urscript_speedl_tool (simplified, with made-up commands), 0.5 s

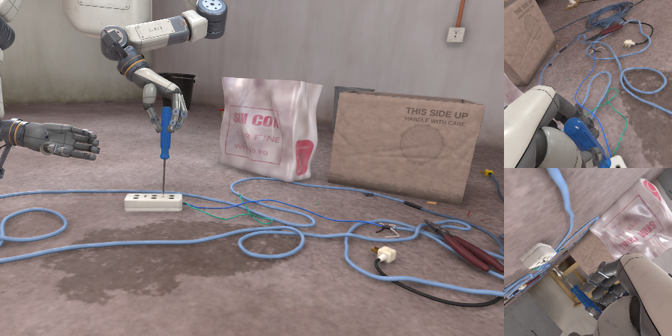R -380 207 788, 83 -3 -56, 54 28 79, 50, tips 15 14 124, 21 79 125, 4 79 125, -12 80 122, -27 82 109. L -186 136 793, 12 95 -28, -99 9 -13, 10, tips 14 -34 123, 21 -58 126, 3 -61 124, -13 -52 122, -28 -55 109. Camera 329, 2 26 96, 100 -7 0

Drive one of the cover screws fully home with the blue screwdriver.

right: speedl(in_tool([0.000, 0.000, 0.000, 0.00, 0.00, 0.00]), a=5)
right: rq_move(123)
right: set_thumb([0.000, 0.000, 0.000])
right: set_index([0.000, 0.000, 0.000])
right: set_middle([0.000, 0.000, 0.000])
right: set_ring([0.000, 0.000, 0.000])
right: set_little([0.000, 0.000, 0.000])
left: speedl(in_tool([-0.001, 0.003, 0.002, 0.13, -0.05, -0.42]), a=5)
left: rq_move(254)
left: set_thumb([0.000, 0.000, 0.000])
left: set_index([0.000, 0.000, 0.000])
left: set_middle([0.000, 0.000, 0.000])
left: set_ring([0.000, 0.000, 0.000])
left: set_little([0.000, 0.000, 0.000])
